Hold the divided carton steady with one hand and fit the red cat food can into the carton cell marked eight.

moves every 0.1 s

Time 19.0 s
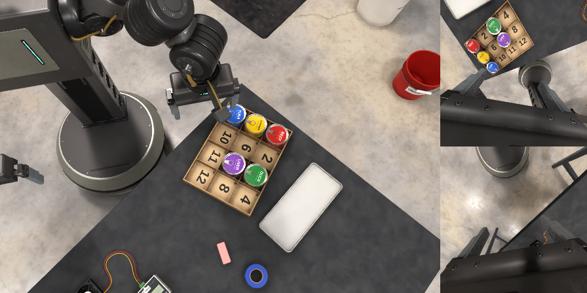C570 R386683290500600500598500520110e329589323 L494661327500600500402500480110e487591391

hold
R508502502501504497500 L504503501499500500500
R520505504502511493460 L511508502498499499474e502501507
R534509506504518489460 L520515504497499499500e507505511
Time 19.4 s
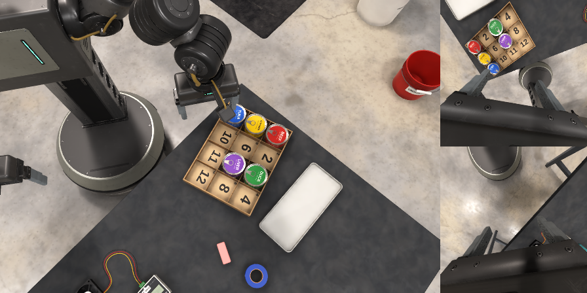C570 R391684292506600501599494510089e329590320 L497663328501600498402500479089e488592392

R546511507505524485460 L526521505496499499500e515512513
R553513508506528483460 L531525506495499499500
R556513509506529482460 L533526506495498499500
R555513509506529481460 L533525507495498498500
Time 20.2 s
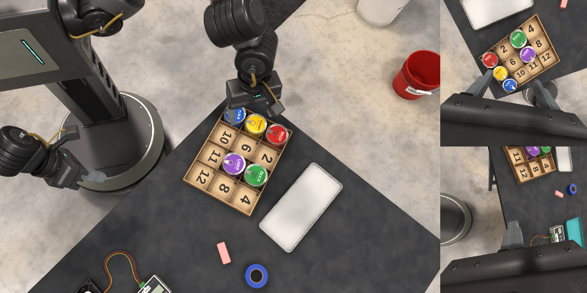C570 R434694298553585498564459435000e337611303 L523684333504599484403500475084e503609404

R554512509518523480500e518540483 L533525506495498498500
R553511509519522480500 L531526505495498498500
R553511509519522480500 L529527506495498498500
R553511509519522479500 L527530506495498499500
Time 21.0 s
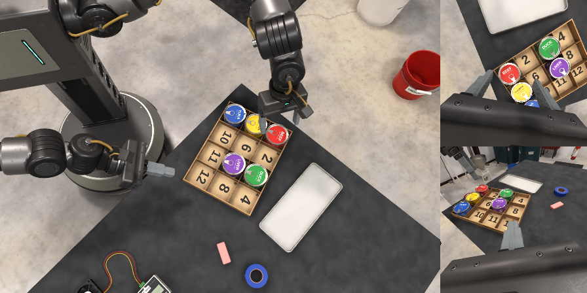C570 R474706304587548493498489401000e354650295 L542708337507596473404499471084e514631412

R522522504513509488500 L505522501
R513516503508505492500 L503513501499500499500
hold
R500501500501501498500 L499500500
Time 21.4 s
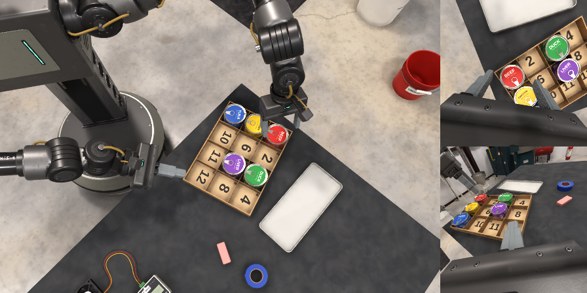C570 R479712305591541492491500400000e357663295 L544713337508596472404500471084e516636413

hold
R499500500500500500500
R500500500
hold
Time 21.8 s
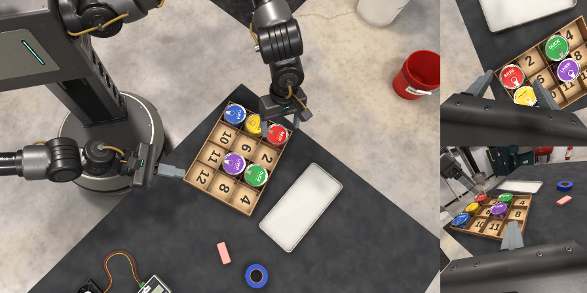C570 R478712305591541492491500400000e356664295 L544713337508596472404500471084e516636413

R500502500 L500500500
R500510501 L500506500
R500520501 L499513501
R500525501 L500519501
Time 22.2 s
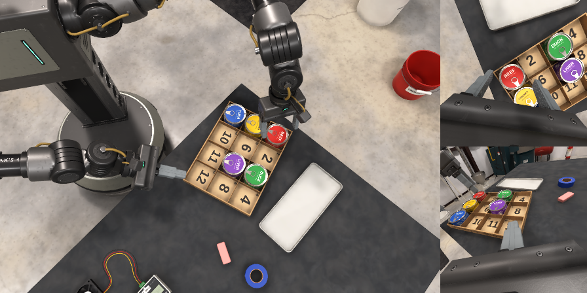C570 R478717305591541492491500400000e357667296 L544716338508596472404500471084e516638413

R500523500 L500520500
R499519500e499520501 L500518500
R499515501e499520501 L499514500
R499508500 L499511500
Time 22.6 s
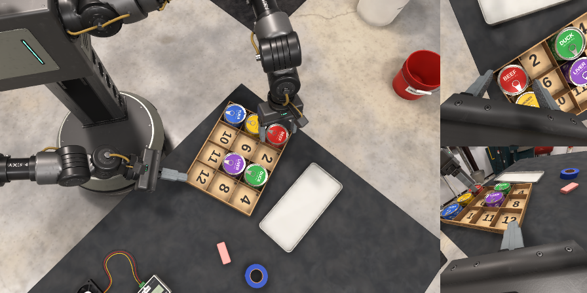C570 R479724305591541492491500400000e357674296 L544723337508596472404500471084e518642413

L499510500
hold
R500502500
L500500500500500500461
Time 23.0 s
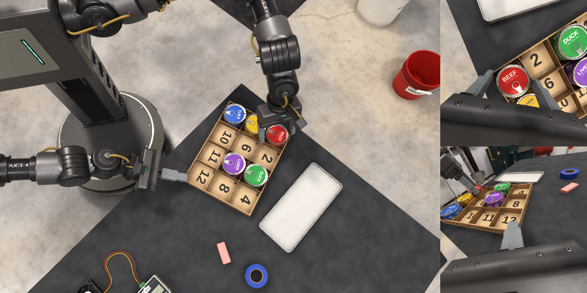C570 R479724305591540492491500400000e357675296 L544725337508596472404500471084e518644413

hold
hold
hold
hold
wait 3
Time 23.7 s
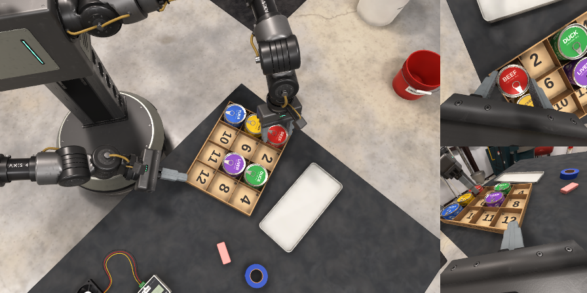C570 R479724305591540492491500400000e357675296 L543725337508596472404500471065e518644413

L500489500
L500478500
L498466498
L494462496e493476498
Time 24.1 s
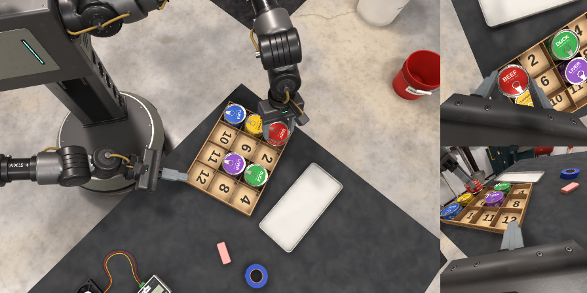C570 R479724305591540492491500400000e357675296 L543718337508596472404500471065e517639413

L483468485499500500500e494479494
L471479474497501499500e497486489
L464491466496501499500
L461497464496500499500
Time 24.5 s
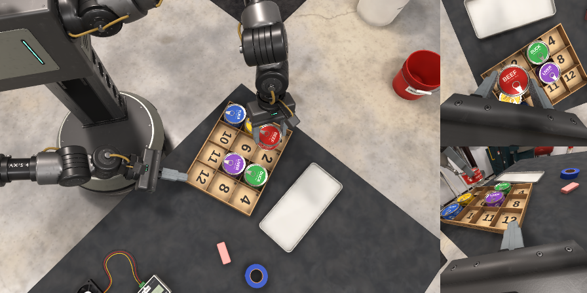C570 R479724305591540492491500400000e357675296 L534708328510595469404501472065e515633409

L460500464496500500500
L460500464496500499500
L461500464496500499500
L461501465496500500500
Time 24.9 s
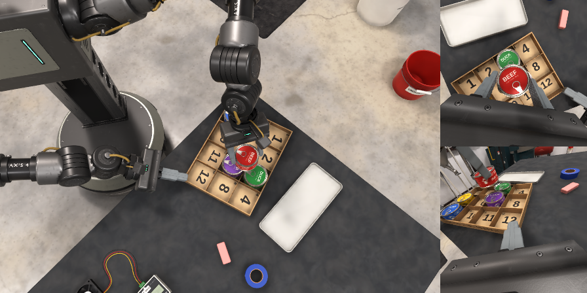C570 R479724305591540492491500400000e357675296 L518709314511593465404501471065e514627397

L463503466496501500500
L467506470496501499500
L476511478
L486515488
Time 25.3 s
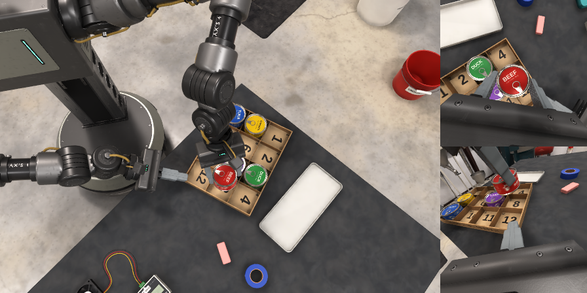C570 R479724305591540492491500400000e357675296 L504711302512591461404501472065e511622383

L495511495
hold
hold
hold
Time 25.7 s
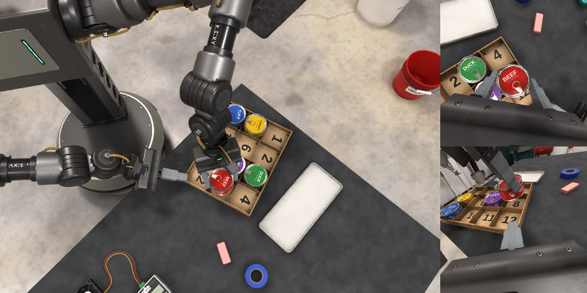C570 R479724305591540492491500400000e357675296 L503714301512591460404500472065e511623381

hold
L501505499
L501510499
L500512499
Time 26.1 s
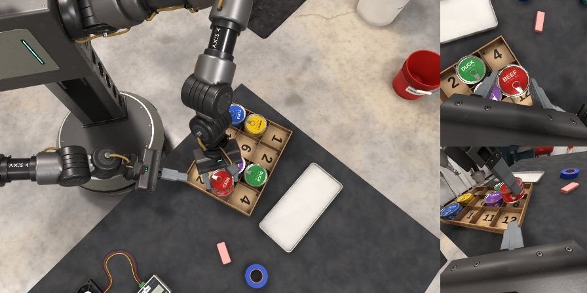C570 R479724305591540492491500400000e357675296 L503717300512591460404500472065e511624380

L500510500
L500507500
L500505500
L499502501
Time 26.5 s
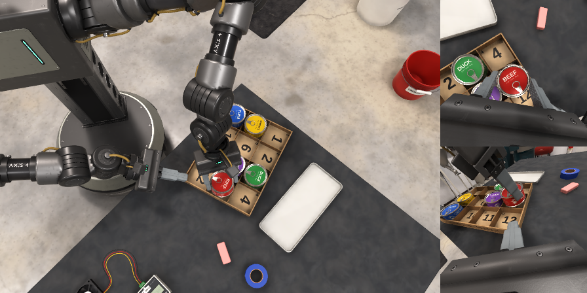C570 R479724305591540492491500400000e357675296 L503720300512591460404500472065e511626379

L499501502501500501500
L500502501504500501500
L500505499506500502500
L501508498508500502500
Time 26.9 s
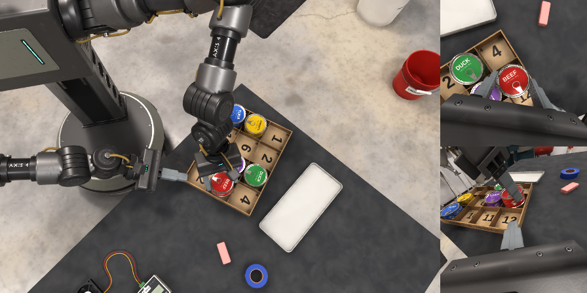C570 R479724305591540492491500400000e357675296 L503722300510593466404500472065e510625377

L501509497508500502500
L500509498506500501500
L499508499503500501500
L500505500
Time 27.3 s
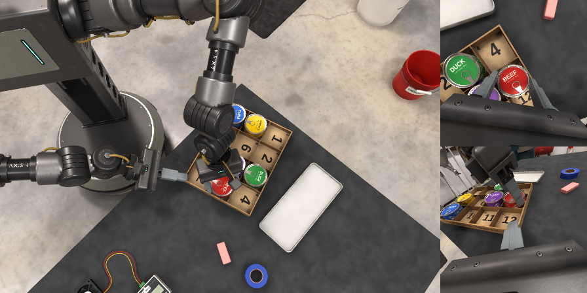C570 R479724305591540492491500400000e357675296 L504725300508596473404500472065e508625370

hold
hold
L499500500
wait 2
L500500500500500500515
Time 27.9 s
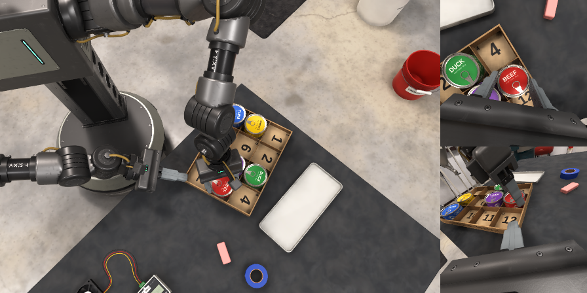C570 R479724305591540492491500400000e357675296 L504725300508596472404500472065e509625370

hold
hold
hold
L500499500
L500492500
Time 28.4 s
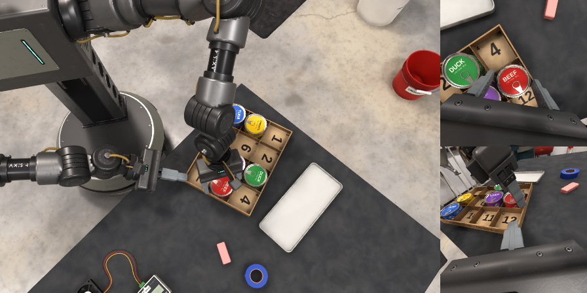C570 R479724305591540492491500400000e357675296 L504725300508596472404500472080e509625370

L499484500
L499477501
L498475503
L494473507
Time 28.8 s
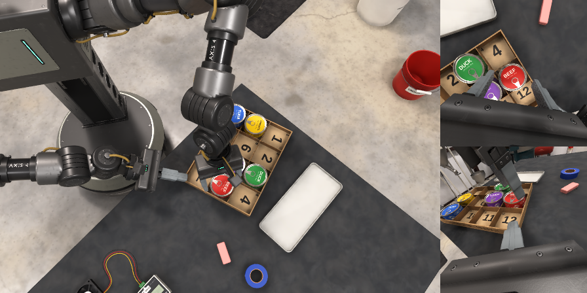C570 R479724305591540492491500400000e357675296 L503717300508596472404500472080e508621373

R499499499 L490471512
R499490499 L487470515
R498479500 L486470518
R494468503 L485470519
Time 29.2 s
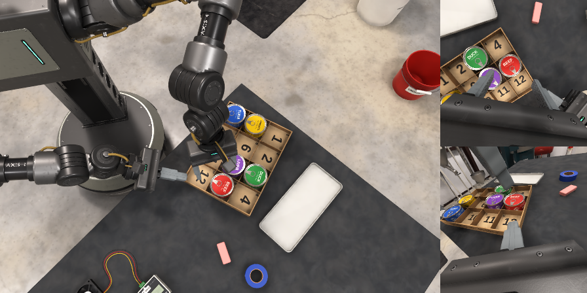C570 R478721305591541492491500400000e356672296 L499705306508596472404500472080e506615381

R487464505 L485469519
R480465508 L486471518
R475469510 L487475516
R478475509 L490481512
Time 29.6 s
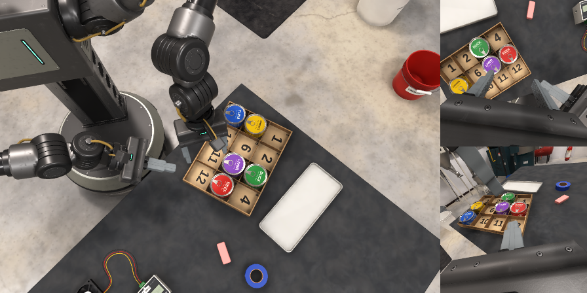C570 R471707308591541491491500400000e350662291 L493694313508596472404500472080e504609390

R484482506 L493488508
R492491503 L497494503
hold
hold
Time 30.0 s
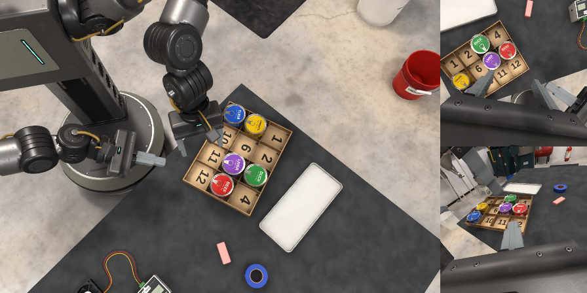C570 R467702310591541492491500400000e347658289 L491690315508596472404500472080e503608392

hold
hold
hold
hold
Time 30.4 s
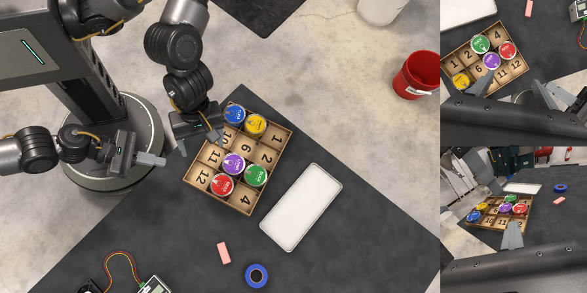C570 R467702310591541492491500400000e347658289 L491690315508596472404500472080e503608392

hold
hold
hold
hold
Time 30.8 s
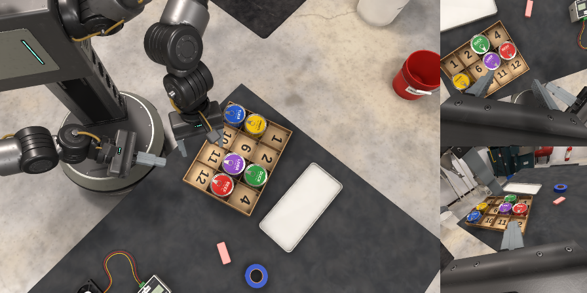C570 R467702310591541492491500400000e347658289 L491690315508596473404500472080e503608392

done
